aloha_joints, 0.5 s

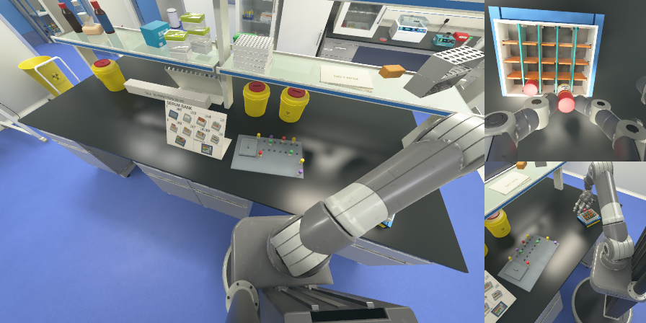R joints 62 50 -10 83 0 58 -141, 309 -584 130, 7 4 -100, 69 72 8, 16, tips 0 -20 176, 30 95 176, 0 20 178, -30 95 176. Torso joints 827. Base. Camera 10 153 892, 55 -2 -83, -4 -100 0
[1.086, 0.874, -0.173, 1.441, 0.006, 1.013, -2.464, 0.11, 0.000, -0.020, 0.176, 0.030, 0.095, 0.176, 0.000, 0.020, 0.178, -0.030, 0.095, 0.176, 0.827, 0.000, 0.000, 0.000]

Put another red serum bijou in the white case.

[1.081, 0.921, -0.181, 1.437, 0.047, 0.965, -2.470, 0.01, 0.000, -0.011, 0.172, 0.030, 0.094, 0.176, 0.000, 0.005, 0.173, -0.030, 0.095, 0.176, 0.827, 0.000, 0.000, 0.000]
